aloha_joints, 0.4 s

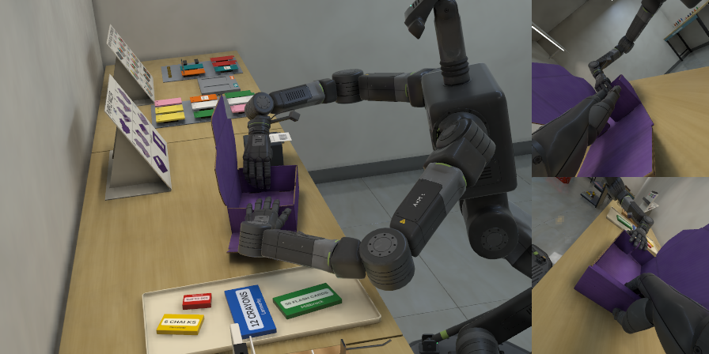R joints 91 40 -83 78 119 -67 -63, 552 -131 830, 1 9 -100, -5 100 9, 3, tips 16 40 122, 22 58 124, 4 59 124, -13 60 121, -27 60 109. L joints 58 50 -54 84 133 -63 -84, 507 151 799, 6 -55 -83, 1 83 -55, 29, tips 56 -104 74, 26 -142 97, 4 -153 102, -18 -145 97, -40 -123 84. Torso joints 183. Base. Camera 258 1755 1643, 14 -91 -38, -99 -12 -8
[1.018, 0.874, -0.949, 1.471, 2.329, -1.096, -1.461, 0.30, 0.056, -0.104, 0.074, 0.026, -0.142, 0.097, 0.004, -0.153, 0.102, -0.018, -0.145, 0.097, -0.040, -0.123, 0.084, 1.581, 0.700, -1.442, 1.360, 2.082, -1.174, -1.098, 0.04, 0.016, 0.040, 0.122, 0.022, 0.058, 0.124, 0.004, 0.059, 0.124, -0.013, 0.060, 0.121, -0.027, 0.060, 0.109, 0.183, 0.000, 0.000, 0.000]

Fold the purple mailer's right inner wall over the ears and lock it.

[1.025, 0.871, -0.969, 1.463, 2.306, -1.098, -1.438, 0.28, 0.056, -0.104, 0.074, 0.029, -0.137, 0.103, 0.004, -0.153, 0.102, -0.018, -0.145, 0.097, -0.043, -0.117, 0.091, 1.535, 0.857, -1.428, 1.628, 1.967, -0.877, -1.123, 0.00, 0.017, 0.054, 0.117, 0.021, 0.050, 0.121, 0.004, 0.057, 0.123, -0.012, 0.059, 0.121, -0.027, 0.059, 0.109, 0.182, 0.000, 0.000, 0.000]
